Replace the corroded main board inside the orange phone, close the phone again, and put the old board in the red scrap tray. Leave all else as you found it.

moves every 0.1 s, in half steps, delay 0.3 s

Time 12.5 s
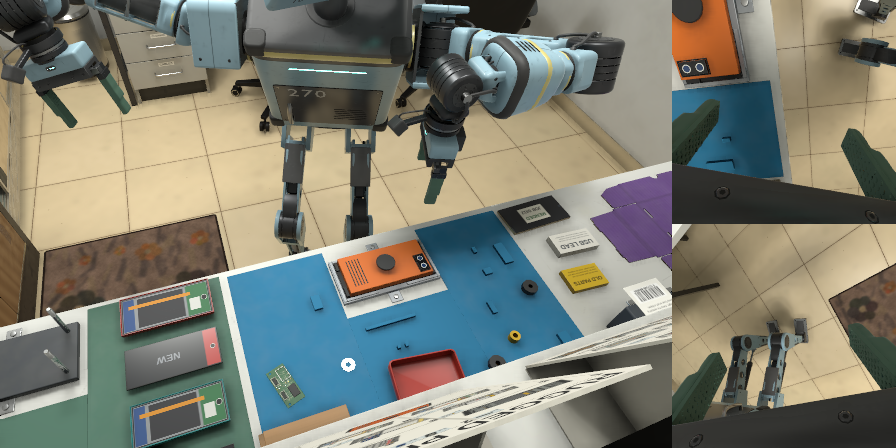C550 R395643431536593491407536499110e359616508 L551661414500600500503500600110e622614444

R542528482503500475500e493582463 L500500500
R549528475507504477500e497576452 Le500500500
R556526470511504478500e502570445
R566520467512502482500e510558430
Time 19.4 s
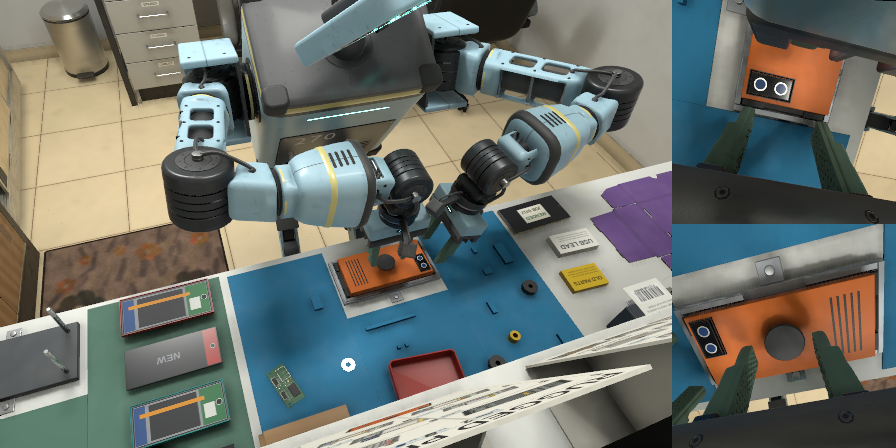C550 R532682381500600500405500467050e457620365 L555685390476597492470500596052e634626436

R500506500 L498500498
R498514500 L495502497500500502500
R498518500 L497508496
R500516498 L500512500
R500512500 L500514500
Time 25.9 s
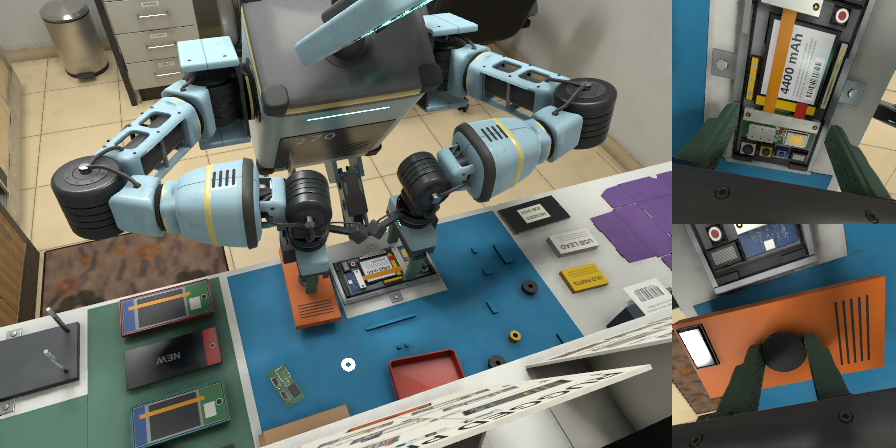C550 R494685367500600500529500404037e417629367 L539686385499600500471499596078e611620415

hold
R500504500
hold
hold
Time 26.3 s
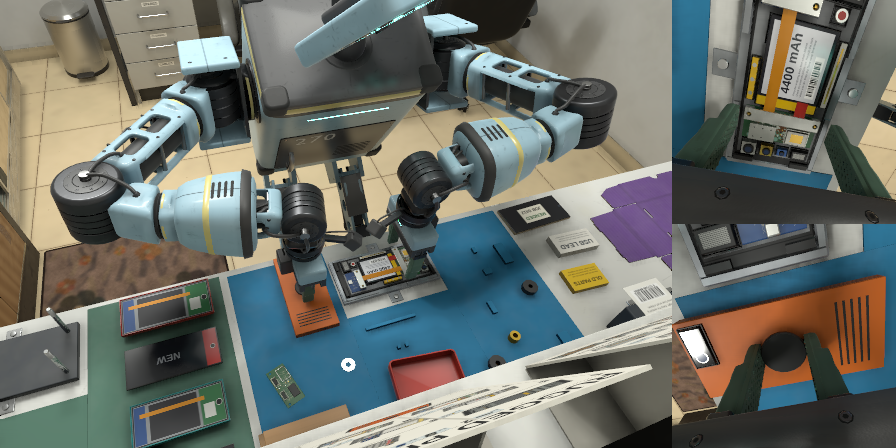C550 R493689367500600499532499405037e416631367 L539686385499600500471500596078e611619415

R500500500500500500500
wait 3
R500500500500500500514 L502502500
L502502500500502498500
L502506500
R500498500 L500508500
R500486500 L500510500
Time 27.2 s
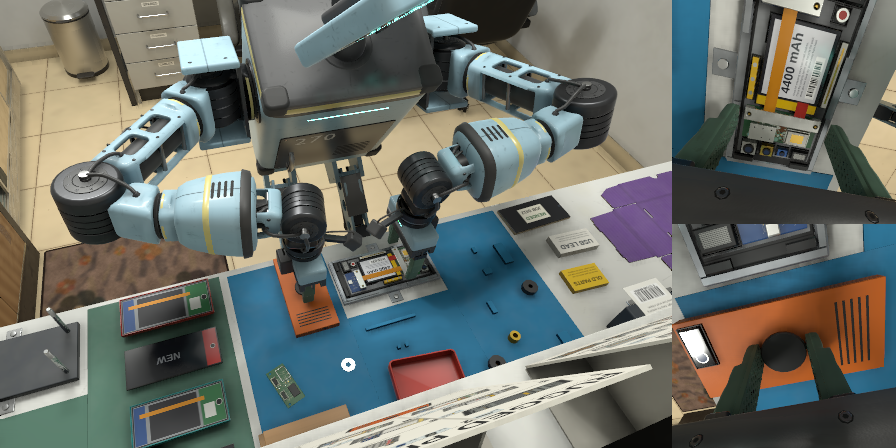C550 R493689367500600499532499405051e416632367 L539686384500600500471500596078e611620415

R504474501502500498500 L500510500
R519466507503500492500 L500508500
R536468515506500485460 L500506500
R558476522509500477460 L500504500
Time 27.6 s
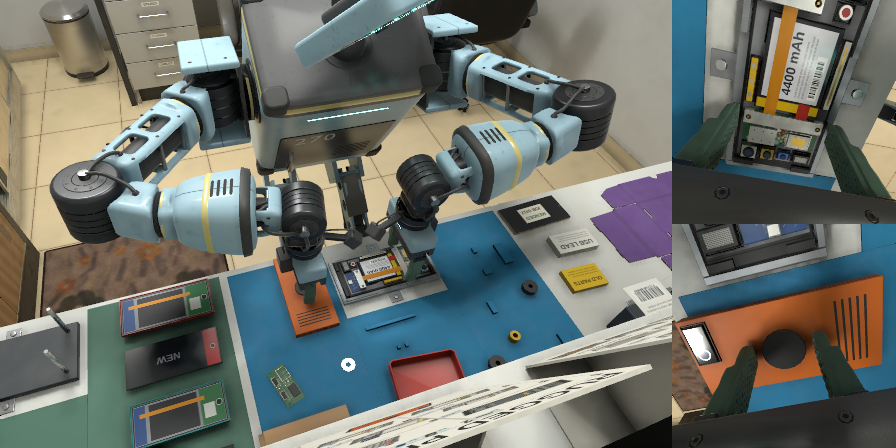C550 R493686367501600500532499405051e416630367 L539688384500600500472500596078e611621414

R573488528512500468460 L500502500500500500460
R581494531511500464500e517516494 L500500500500500500460
R581500533511500464500 L500500500500500500460
R577506532511500466500 L500500500500500500490
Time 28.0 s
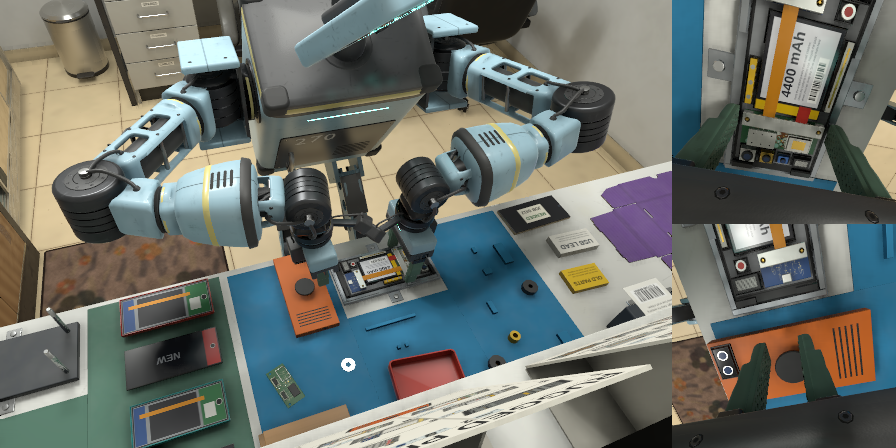C550 R505681372517598506532500405012e418632366 L539689384500600500472500596077e610621414

R573512528512500468500 L500500500500500500490
R555518521509500475500 L500500500500500500490
R536524515506500483500
R517524508
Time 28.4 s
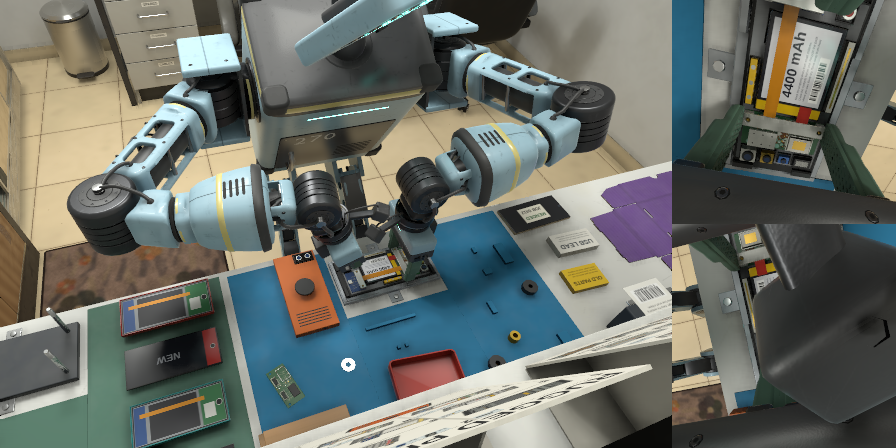C550 R521682378540590514532500405000e422638365 L539689384500600500472500596070e610621414

R504522501
R500518500
R502516502
R506518503
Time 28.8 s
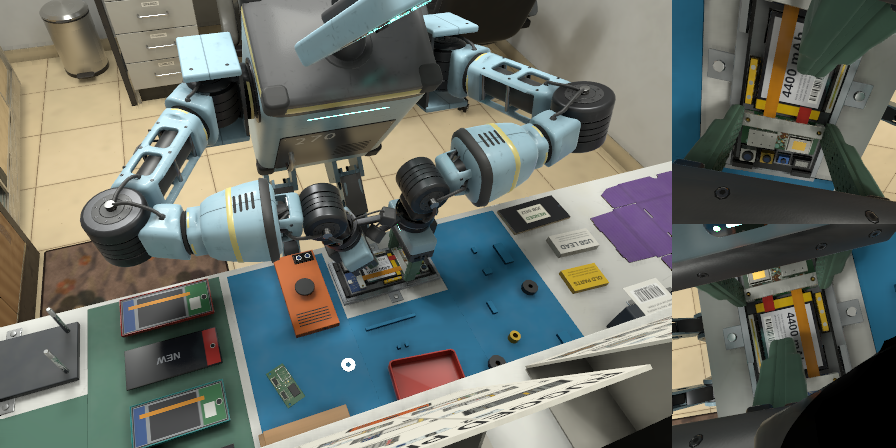C550 R526687380547587516533500405000e424643365 L539689384500600500472500596070e610621414

R511520505
Re510502497
R508522503
R506522503502500500500
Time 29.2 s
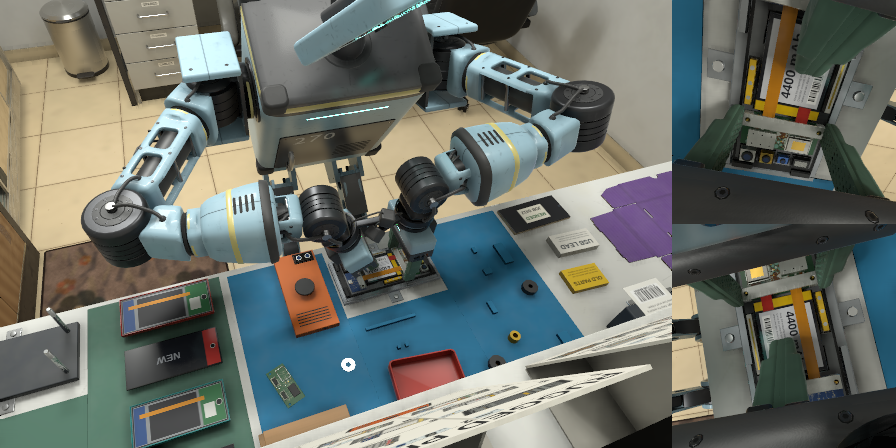C550 R527687380547587515532499405000e424643364 L539689385501600500471500596070e610621414

hold
hold
L500498500
L500494500
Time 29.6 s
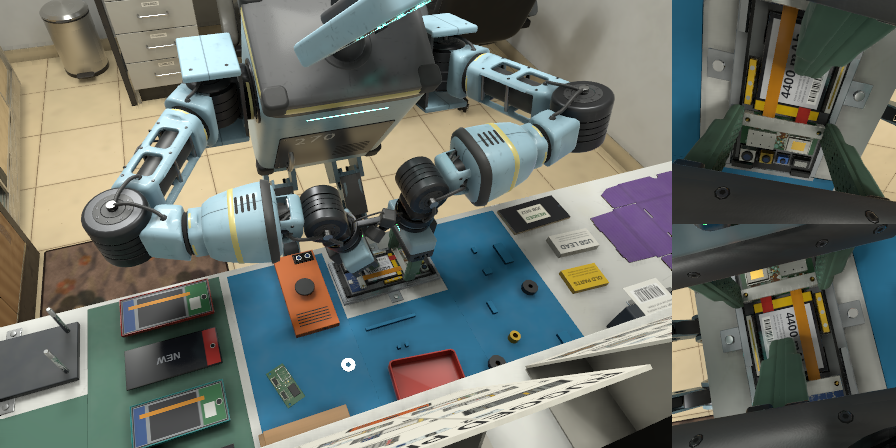C550 R527687380548586516532499405000e424643364 L539689385501600500471500596070e610621414

L500492500
L500492500
L500488500
L502486500
hold
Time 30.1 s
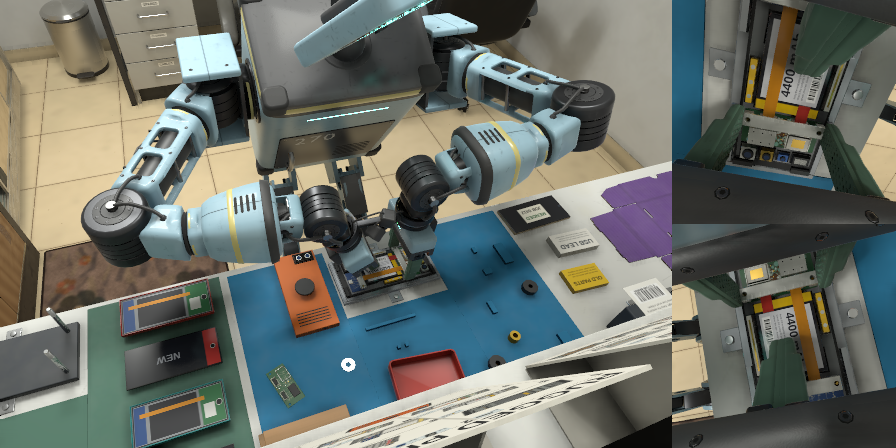C550 R527687380548586516532499405000e424643364 L539688385501600500472500596070e611621415

L502498498
hold
hold
hold
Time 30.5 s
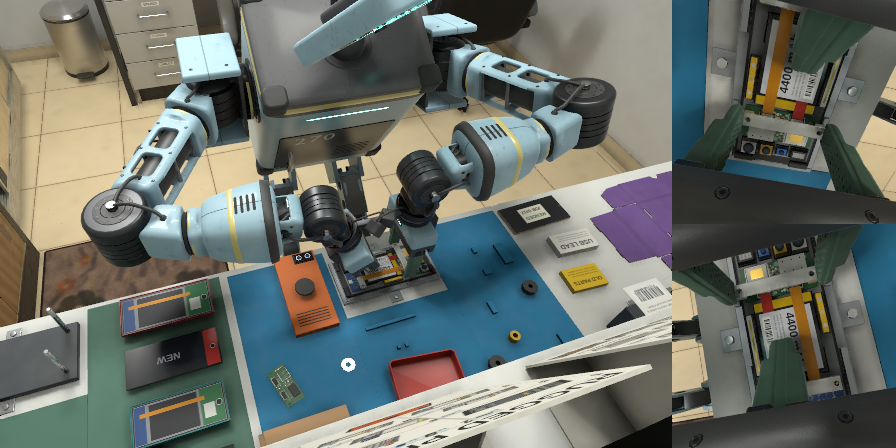C550 R527687380548586516532499405000e424643364 L539686385500600500471500596070e611620415

hold
L504502497
hold
L504502497
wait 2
L509488495
L520478487
L544476470
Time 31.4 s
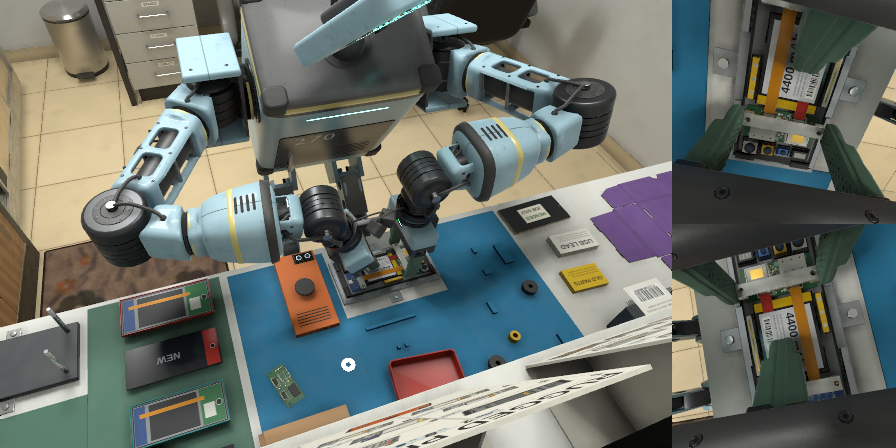C550 R527687380548586516532499405000e424643364 L539686384500600500471500596070e611620415

L568486454e529498522
L585494446e536502527
L589502443498500500500e534512524
L585518446e529516520
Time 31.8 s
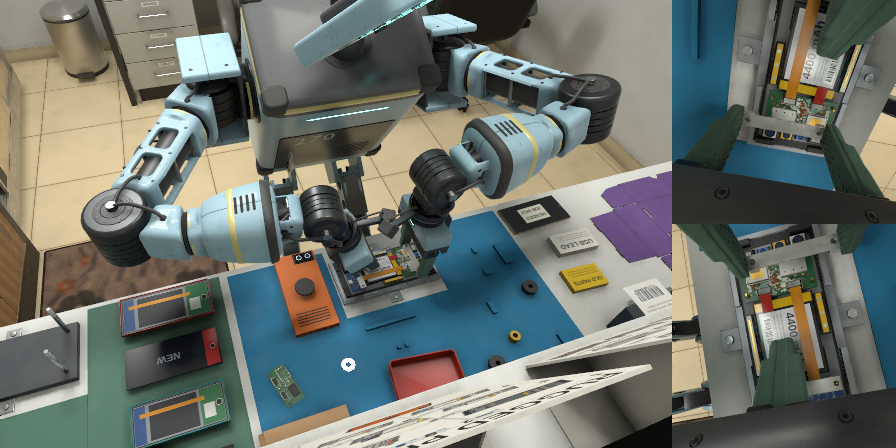C550 R527687380548586516532499405000e424643364 L548682379500600500472500596070e615619418

L576532451
L554546466
L529552480
L513542492
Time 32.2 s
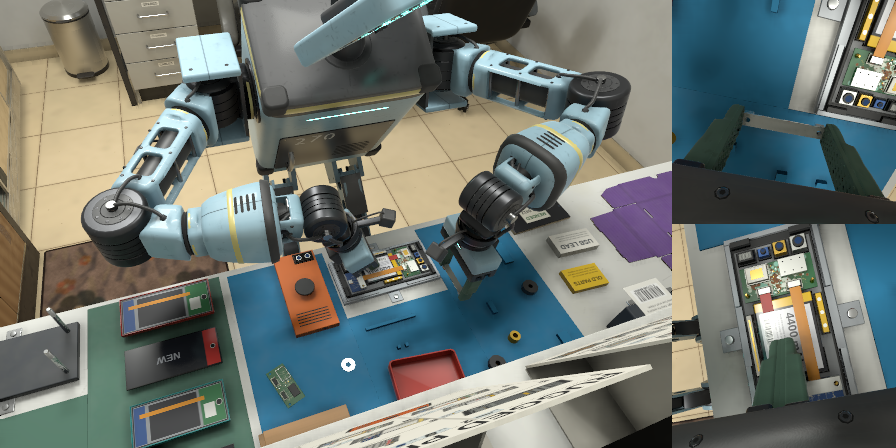C550 R527687380548586516532499405000e424643364 L565685368500600500472500596070e621622422

L506524497
L502510498
hold
hold
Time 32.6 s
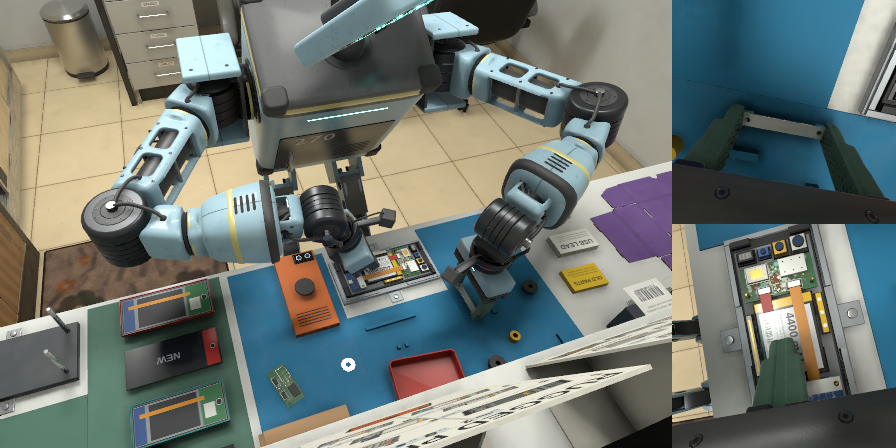C550 R527687380548586516532499405000e424643364 L569693365500600500472500596070e622627422

L500504500500500500510
L500504500500500500508
hold
L502502498
L502494498
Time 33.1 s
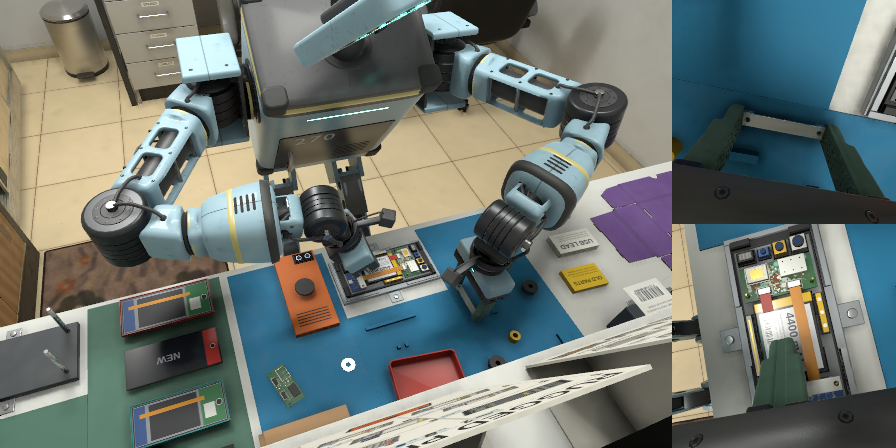C550 R527687380548586516532499405000e424643364 L569693365500600500472500596080e622627422

L502480498
L494462503
L481448511e494466503
L463450523500500500460
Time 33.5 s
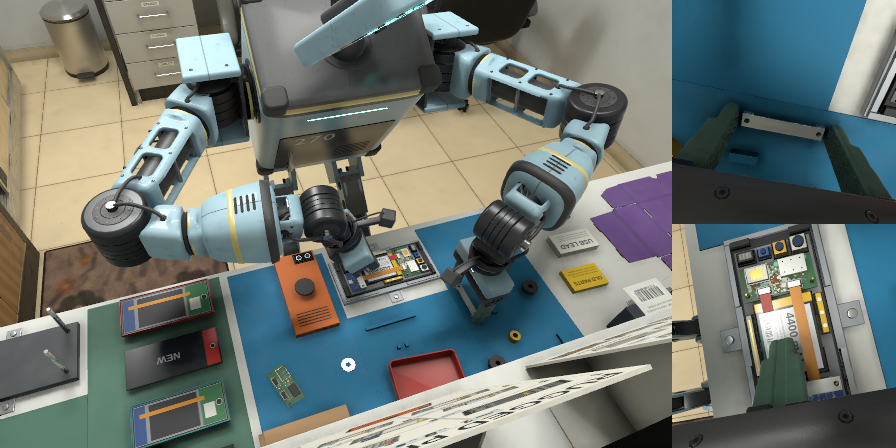C550 R527687380548586516532499405000e424643364 L569692365500600500472500596078e622627422

L442464534500500500460
L431482542500500500460
L426492547502500502460
L422500549502500502470
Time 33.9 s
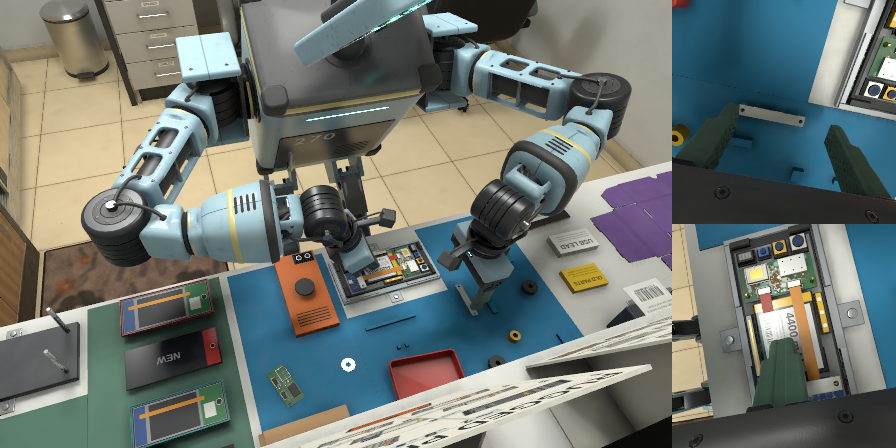C550 R527687380548586516532499405000e424643364 L563682369500600500472501596068e620620422

L424504547e464488477
L429510544e462488477
L441516539e465492479
L459522526e475502483
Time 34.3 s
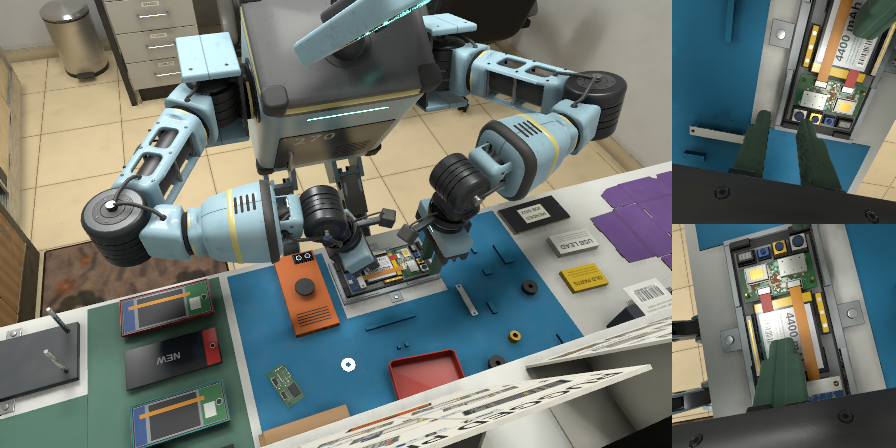C550 R527687380548586516532499405000e424643364 L547680379500600500472500596016e613618417

L481524511
L496522503
hold
hold
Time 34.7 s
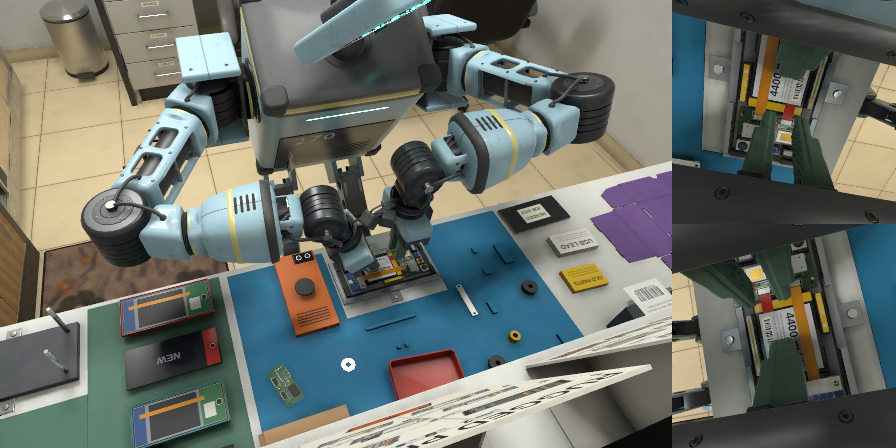C550 R527687380548586516532499405000e424643364 L535684387500600499472501596016e608618414

hold
hold
hold
hold
hold
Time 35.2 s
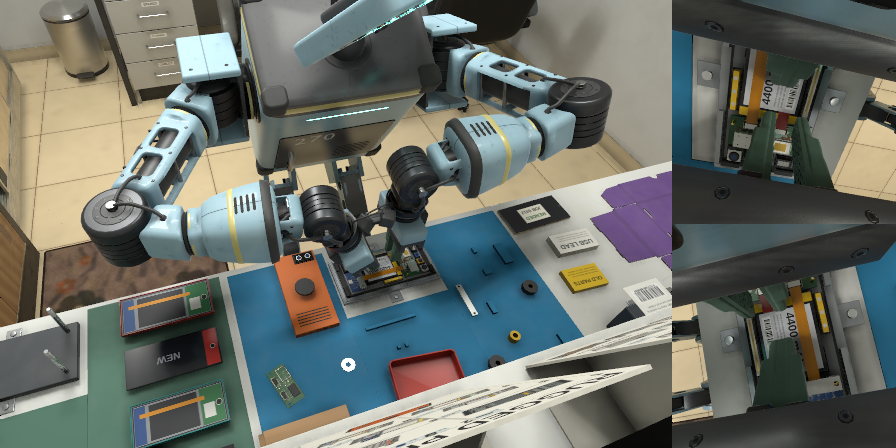C550 R527687380548586516532499405000e424643364 L535686387500600500472500596016e608619413

L502506498500498500500
L504512497
L504514499
L502514500
L502512498
L502508498
hold
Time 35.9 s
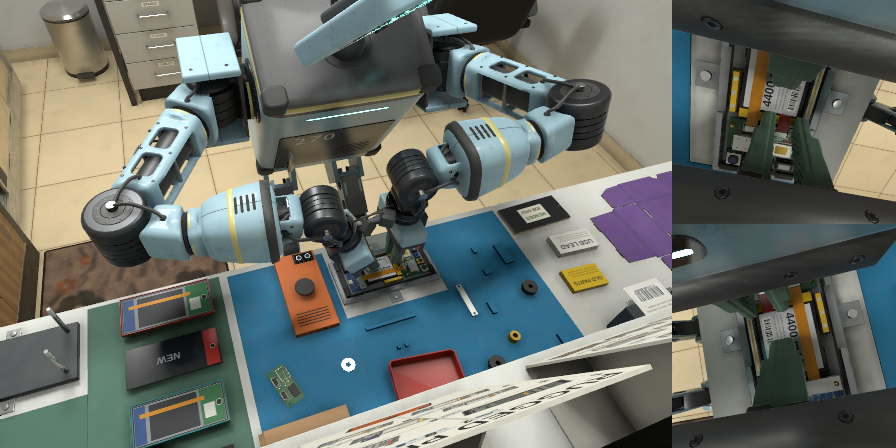C550 R527687380548586516532499405000e424643364 L535688387500600500471500596016e608620413

L502504500
hold
hold
L502502500502500500500
L502502500502500500484
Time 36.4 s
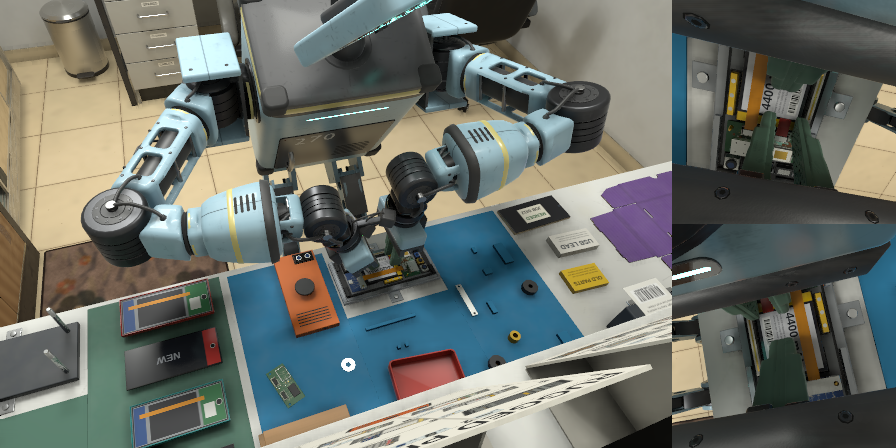C550 R527687380548586516532499405000e424643364 L535689387500600499471501596016e608620413

hold
hold
hold
hold
hold
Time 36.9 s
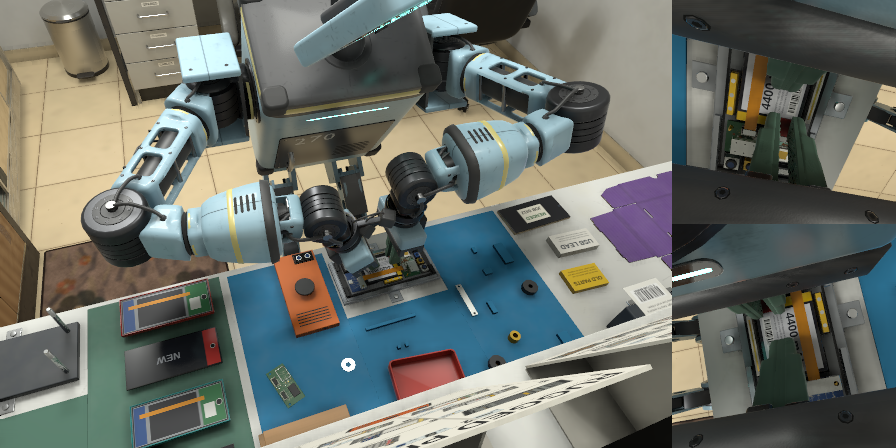C550 R527687380548586516532499405000e424643364 L535689387500600500471500596009e608620413

L502500500
L502496500
L502492500
L502490498
L502490498
L502488498
hold
L502498498
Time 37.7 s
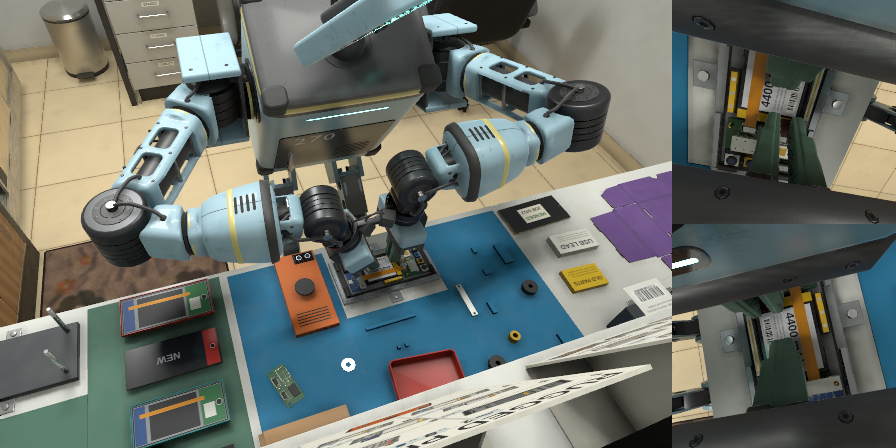C550 R527687380548586516532499405000e424643364 L535687387500600500471500596009e608620413

hold
hold
L508490497
L517478494
L544478486
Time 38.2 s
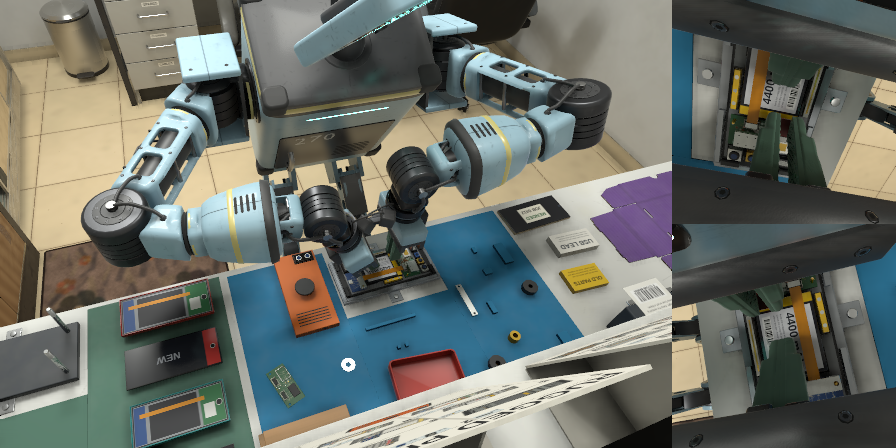C550 R527687380548586516532499405000e424643364 L535686387500600500471500596009e608619413

L572484480e547496534
L589492475e554500541
L593498473e552506541
L595504471e550510541
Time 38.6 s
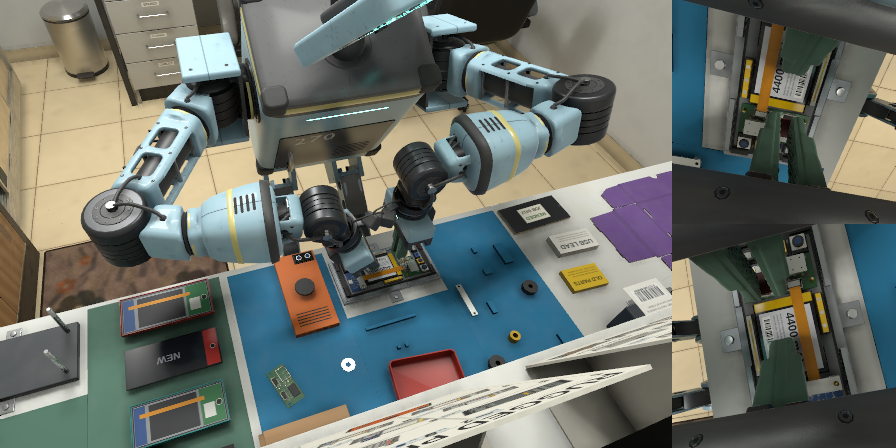C550 R527687380548586516532499405000e424643364 L541682385500600500471500596009e614618418

L593508471
L587524474
L576540477498500500500
L550548485
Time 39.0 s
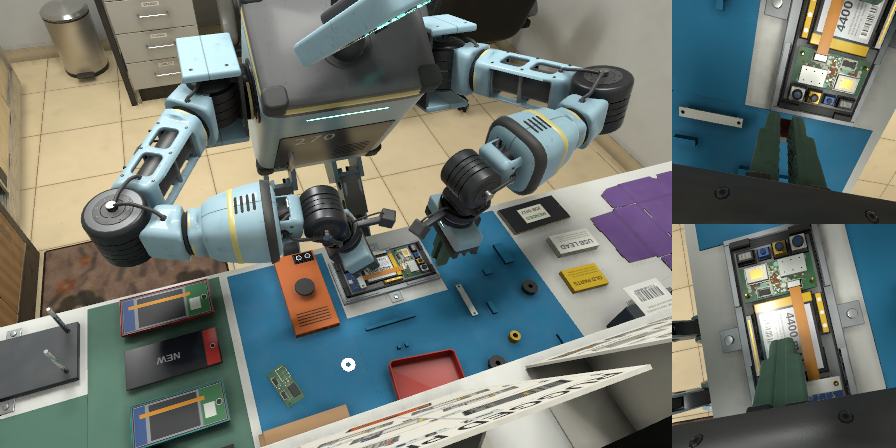C550 R527687380548586516532499405000e424643364 L561681379500600500471500596009e625620427

L525546492
L510536497
L504522497
L502510498e498498498
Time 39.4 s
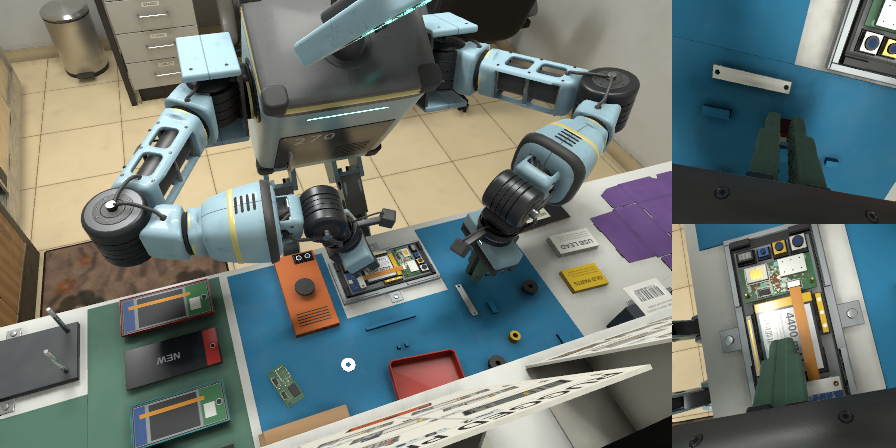C550 R527687380548586516532499405000e424643364 L574689375500600500471500596009e630626430

hold
hold
L502504500500500500510
L502504500500500500506
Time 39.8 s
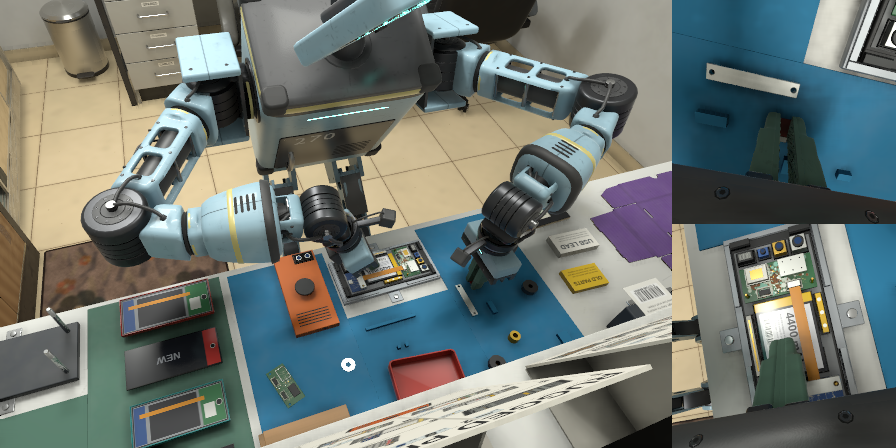C550 R527687380548586515532499405000e424643364 L575693375500600500471500596009e629627430

hold
hold
L500500498
L500486498
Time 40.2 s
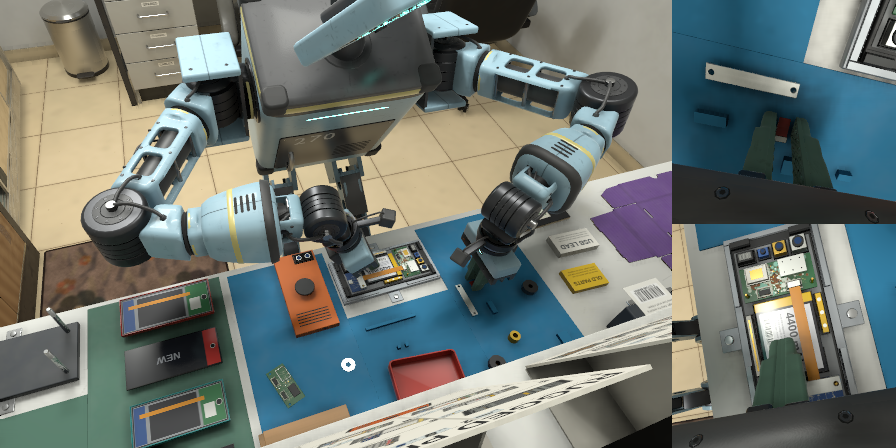C550 R527687380548586516532499405000e424643364 L575693375500600500471501596015e630627430

L498470498
L484456502502500502500
L467452507504500501514
L443460512506500501500e470470476
L424476517508500503500
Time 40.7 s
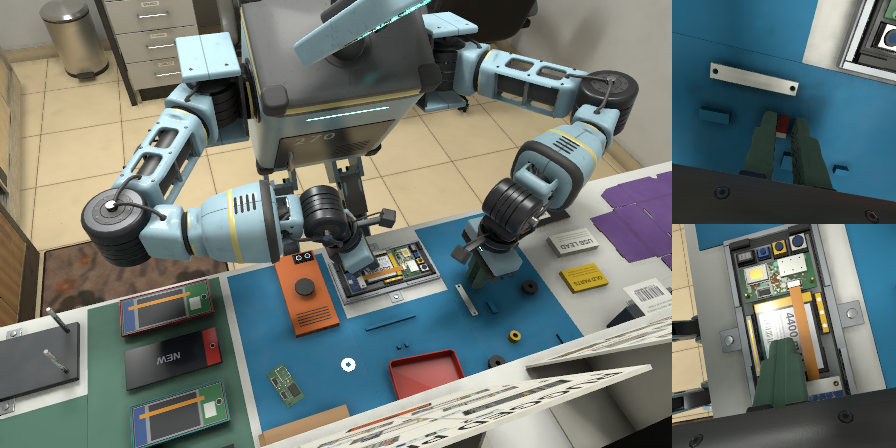C550 R527687380548586516532499405000e424643364 L574689375500600500471500596015e629624430

L416492518508500503500
L418502518508500503500
L428514516508500503500
L441522514506500503500
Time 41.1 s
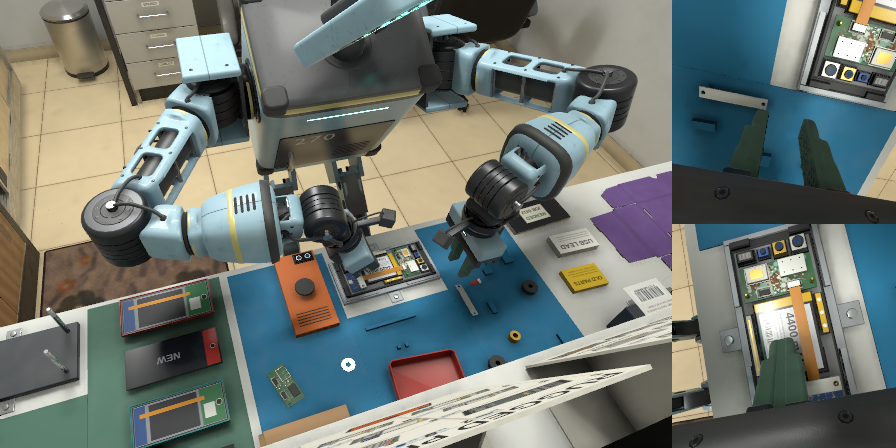C550 R527687380548586516532499405000e424643364 L560681378499600504471496595029e621620423

L467526507e477506481
L490524501
L502516500
hold
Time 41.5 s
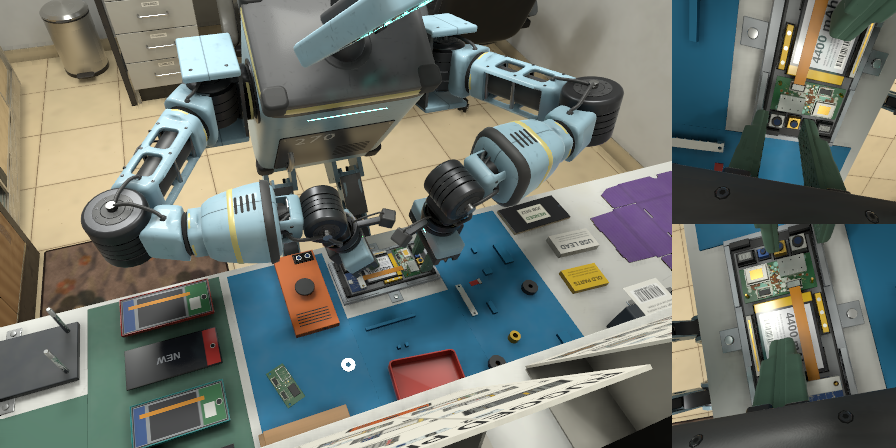C550 R527687380548586516532499405000e424643364 L546684382498600509471491595029e614621417

hold
L502500498
hold
hold
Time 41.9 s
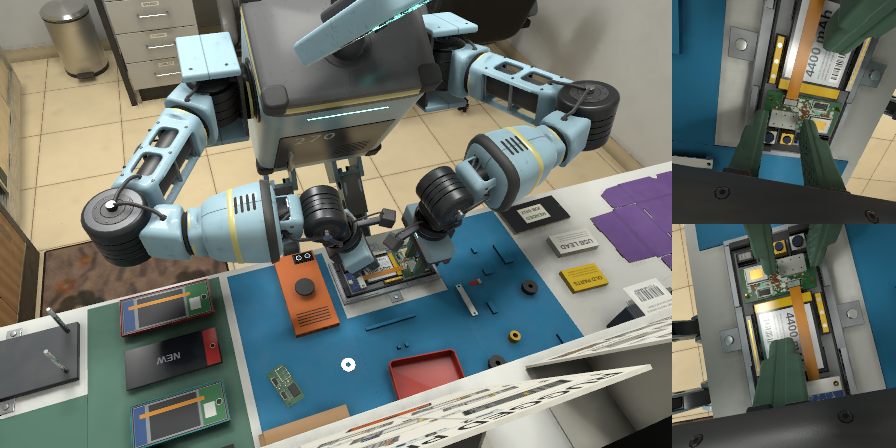C550 R527687380548586516532499405000e424643364 L545687382497600509471491595029e614622416

hold
L502508500502500500500
L502514500
L502514500
L502510500
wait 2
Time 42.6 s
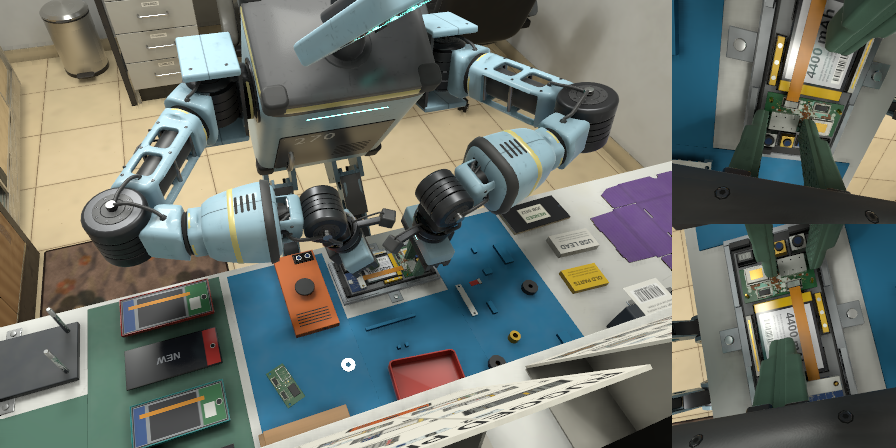C550 R527687380548586516532499405000e424643364 L545689382497599510471490595029e614623416

L502504498500498500497
L502504498500498500496
hold
L502504500500500502497
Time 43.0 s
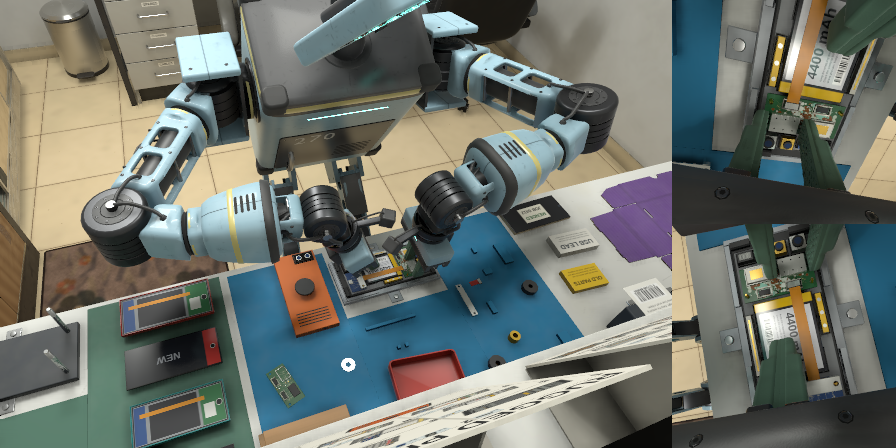C550 R527687380548586515532499405000e424643364 L545689382497600509470490595026e614623416

hold
L502504500500500500496
L502504500500500500508
L502504500498500498500
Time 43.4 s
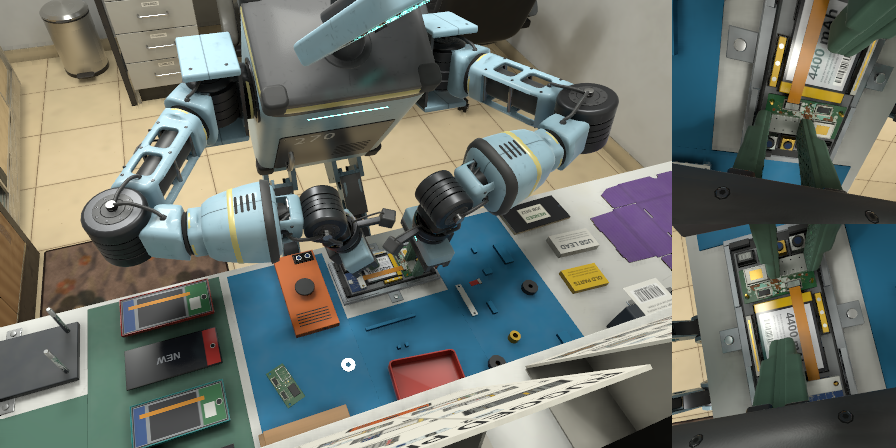C550 R527687380548586515532499405000e424643364 L545689382497600509470490595025e614623416

L502504500496500499500
hold
hold
hold
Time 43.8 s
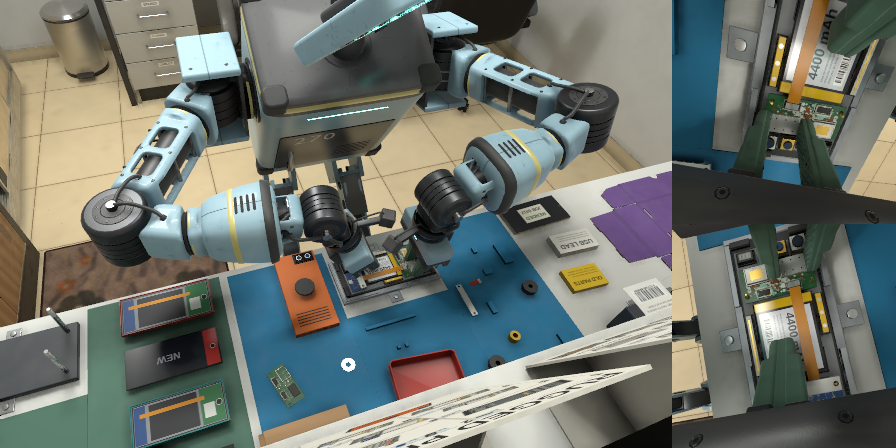C550 R527687380548586515532499405000e424643364 L545689382498600507470492595025e614623416

hold
L502504500500500500490
hold
hold
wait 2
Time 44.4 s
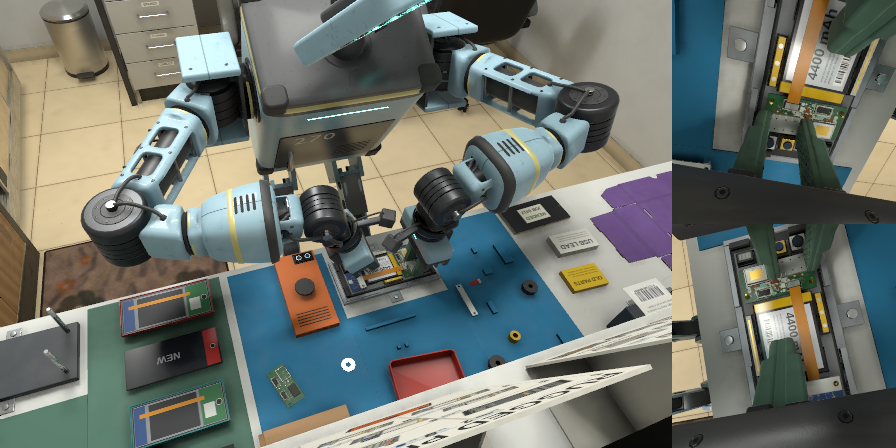C550 R527687380548586515532499405000e424643364 L545689382498600507470493595024e614623416

L502502500
L502498500
L502496498
L502492498
L502490500
L502488498
L502492498
hold
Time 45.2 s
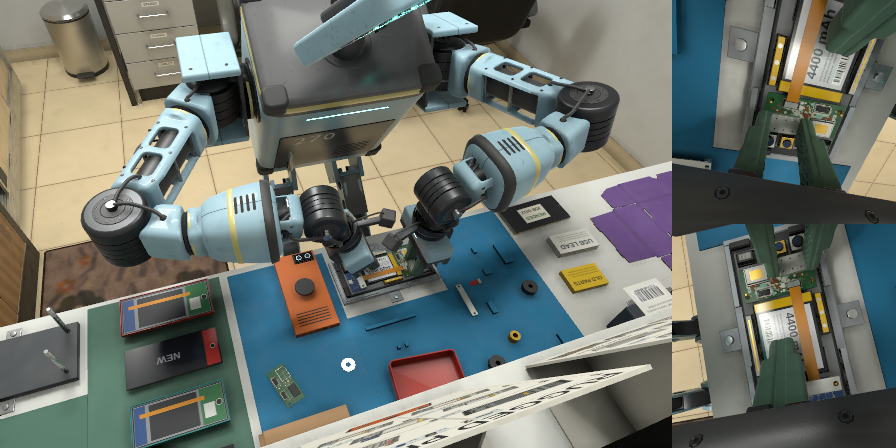C550 R527687380548586516532499405000e424643364 L545688382498600507470493595024e614622417

hold
hold
R502510502 L506488503
R498500498 L516476510498500500500
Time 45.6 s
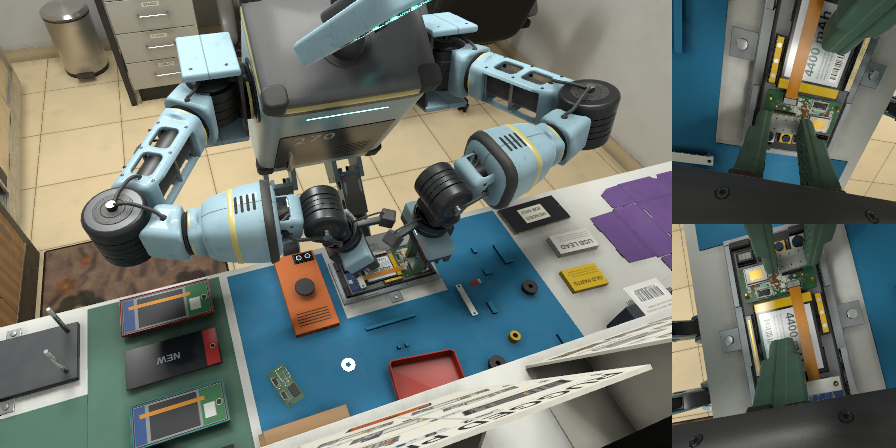C550 R527687380548586516532499405000e424643364 L545686382498600507470493595024e614622417

R498486498500500502500 L536476529e535482534
R495472497497500506500 L555482549496500499500e556480555
R493468493494500517500 L569490561496500499500
R490472487491500525540 L574502564496500499500
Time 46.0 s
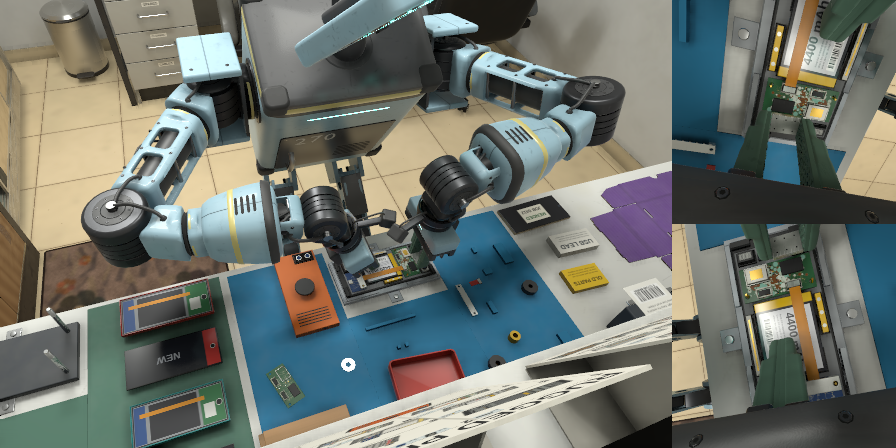C550 R527686380547587516532500405000e424642364 L549683385498600506470494595024e618619421

R488484484490500532540 L571520561495500497500
R483494482489500534540 L560536554
R483498480489500536533 L539546537498498498500
R483502480489500534500e552462497 L521548519e517522520
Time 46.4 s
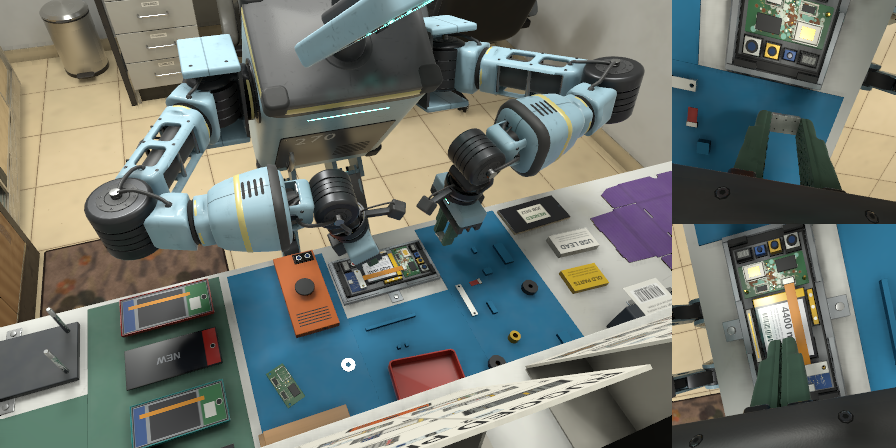C550 R524680378532594511532500405015e430634363 L564683398499600501470499595024e632620436

R486510484488500532500 L507538507e505514503
R488516486490500528500 L502522502e500510498
R493520491494500517500 L500510500e500506498
R497522496 Le498500498
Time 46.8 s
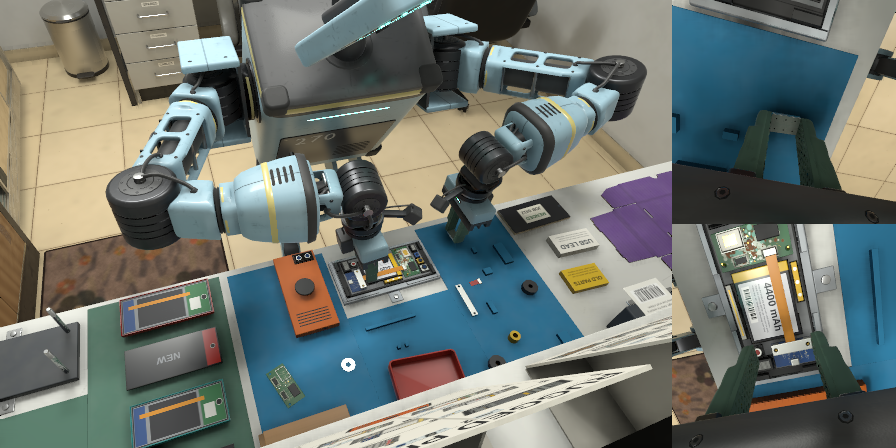C550 R521681374508600502532500405048e440626363 L570692403500600500469500595024e637625442

R500516500
hold
hold
R500502500
